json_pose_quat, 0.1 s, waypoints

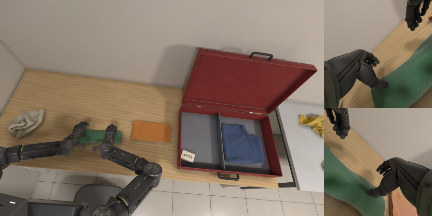R 522 -92 855, 33 3 -94, 94 8 33, 56, tips 12 5 105, 18 74 105, 3 74 106, -11 74 102, -23 74 92. L 521 67 855, 33 -4 -94, -94 9 -33, 56, tips 12 -5 105, 18 -73 105, 3 -73 106, -10 -73 102, -23 -75 92. Base. Camera 180 -328 1965, 45 -7 -89, 7 -99 12
{"right": {"position": [0.522, -0.092, 0.855], "rotation": [0.113, 0.666, 0.727, 0.125], "gripper": 0.056, "thumb": [0.012, 0.005, 0.105], "index": [0.018, 0.074, 0.105], "middle": [0.003, 0.074, 0.106], "ring": [-0.011, 0.074, 0.102], "little": [-0.023, 0.074, 0.092]}, "left": {"position": [0.521, 0.067, 0.855], "rotation": [0.112, -0.663, 0.730, -0.125], "gripper": 0.056, "thumb": [0.012, -0.005, 0.105], "index": [0.018, -0.073, 0.105], "middle": [0.003, -0.073, 0.106], "ring": [-0.010, -0.073, 0.102], "little": [-0.023, -0.075, 0.092]}, "base": [0.000, 0.000, 0.000]}

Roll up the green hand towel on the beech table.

{"right": {"position": [0.528, -0.094, 0.853], "rotation": [0.060, 0.672, 0.735, 0.060], "gripper": 0.049, "thumb": [0.012, 0.006, 0.105], "index": [0.018, 0.072, 0.105], "middle": [0.003, 0.072, 0.106], "ring": [-0.011, 0.071, 0.102], "little": [-0.023, 0.073, 0.092]}, "left": {"position": [0.525, 0.070, 0.853], "rotation": [0.058, -0.670, 0.738, -0.063], "gripper": 0.049, "thumb": [0.012, -0.006, 0.105], "index": [0.018, -0.072, 0.105], "middle": [0.003, -0.071, 0.106], "ring": [-0.010, -0.071, 0.102], "little": [-0.023, -0.073, 0.091]}}
